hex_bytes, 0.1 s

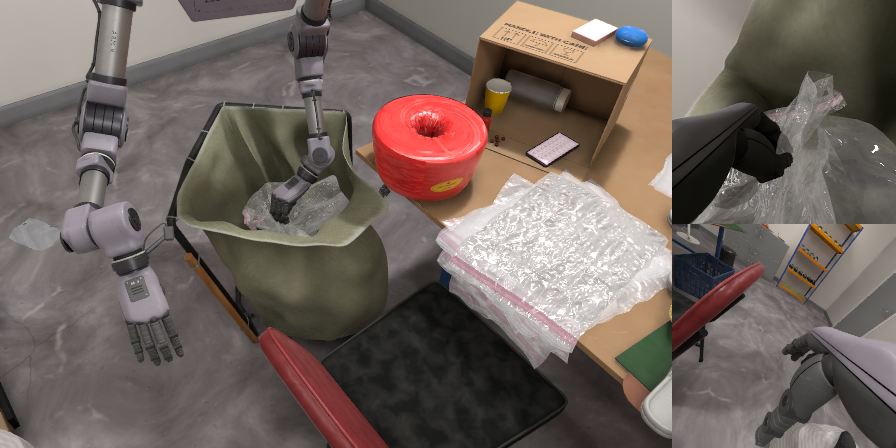R -304 944 627, 8 100 -5, 41 -8 -91, 96, tips 15 -12 123, 26 105 124, 5 106 125, -16 106 122, -40 102 103. L -135 1253 1239, -8 96 -28, 87 21 45, 0, tips 17 -47 121, 22 -60 126, 5 -58 125, -11 -52 122, -29 -53 110. Base. Camera 1746, 1 72 70, 100 -2 0

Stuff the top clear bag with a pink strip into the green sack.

8008008008008008000008008008008008008008008008008008008008008008008128168897CB7E881AFFF800800800800800800800800800800800800800800800800800800
